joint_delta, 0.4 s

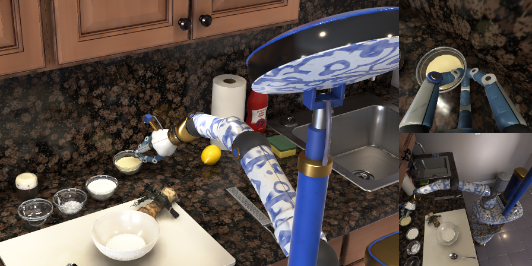R joints 10 63 2 48 54 40 36, 850 17 51, 65 45 -61, 32 -89 -31, 0, tips 0 -11 145, 4 1 146, -5 3 146. Torso joints 519. Camera -767 848 1100, 74 -48 -47, -53 -85 3

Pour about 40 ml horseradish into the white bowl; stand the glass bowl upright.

R489421483538481525549528t500522486i470484474m528484475
